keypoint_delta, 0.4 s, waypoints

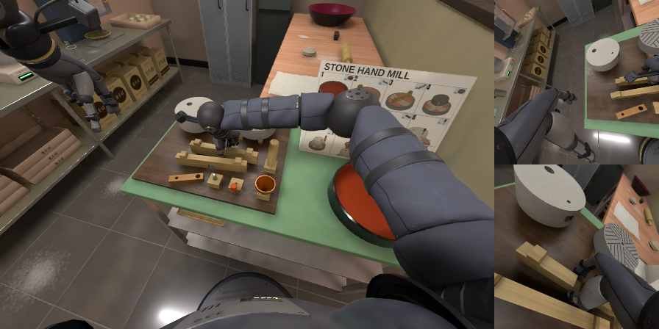R -85 488 442, -4 98 -17, 24 17 95, 19, tips 15 30 124, 24 64 125, 7 64 125, -9 40 58, -21 40 53. L -322 252 339, 8 97 -25, 28 -26 -92, 96, tips 15 12 123, 23 -106 124, 6 -106 125, -10 -40 66, -21 -39 60. Base. Head -7 52. Camera 528, 0 78 62, 100 0 0

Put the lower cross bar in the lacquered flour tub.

R505413498503503514496498486t501513497i499494498m500494497r499501499l500501499 L500500499t500500500i499500500m500500500r500500500l500500500 B500500500
